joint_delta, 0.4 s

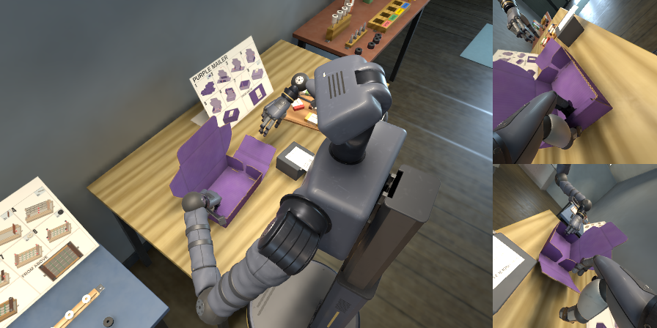R joints -6 51 9 98 101 -78 -85, 423 -354 141, 22 20 -95, 17 96 24, 72, tips 15 3 124, 23 89 126, 7 91 125, -10 40 66, -22 39 59. L joints 21 26 -43 102 50 -70 -51, 440 59 43, 19 8 -98, 0 100 8, 3, tips 14 -37 122, 22 -55 124, 7 -55 123, -10 -43 56, -22 -41 51. Torso joints 788. Base. Camera -32 545 1161, 34 -53 -78, -85 -53 0

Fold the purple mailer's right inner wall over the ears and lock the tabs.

R508464498377517488389464t500518500i500480500m500479500r500500499l500500500 L498497497487500505493497t505471487i498513495m498511494r500500500l500500500 B500500500
